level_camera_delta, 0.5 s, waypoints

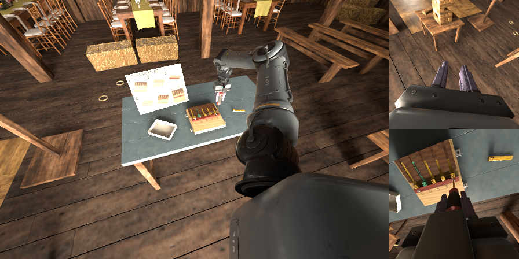R 169 624 731, 0 100 0, 98 0 18, 33. L -300 649 -757, -71 62 34, 44 0 90, 30. Head -80 53. Camera 820, 0 80 60, 100 0 0

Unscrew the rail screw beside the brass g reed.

R500505500501473500468 L500500500
